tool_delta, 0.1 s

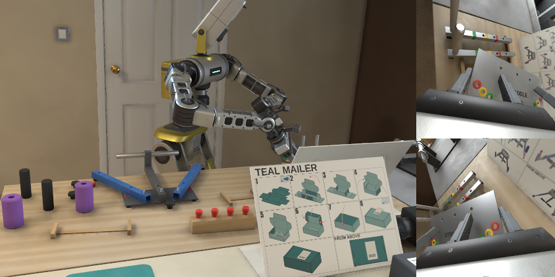R 356 545 1603, 66 72 19, -8 33 -94, 60. L 364 548 1805, 63 73 -28, -3 -33 -94, 59. Base. Camera 670, 1 28 96, 100 -4 0

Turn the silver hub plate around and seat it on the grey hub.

R499492500502500501498 L501506498498500500498 B500500500
